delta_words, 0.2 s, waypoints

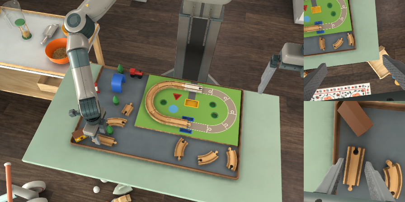R -245 1160 564, 0 100 0, 28 0 96, 49. L 379 652 454, 0 100 0, 98 0 -22, 128. Base. Camera 1203, 0 84 55, 100 1 0

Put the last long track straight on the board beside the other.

R down 20 near 1 L right 0 tipaway 0 B500500500
